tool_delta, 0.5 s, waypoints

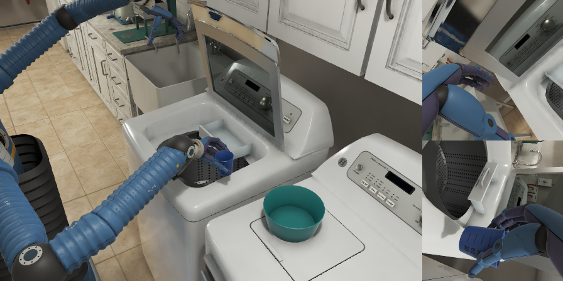R 44 814 1023, 75 65 10, -12 -1 99, 65, tips 15 1 144, 23 81 142, 6 81 143, -11 80 137. L -194 560 1516, 0 100 0, -86 0 -52, 116, tips 15 27 139, 23 -111 142, 6 -111 142, -11 -111 137. Camera 1848, 0 58 82, 100 0 0

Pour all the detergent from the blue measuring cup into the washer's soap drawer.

R507625507495501496485t501517502i499486498m500491498r500497500 L500500500
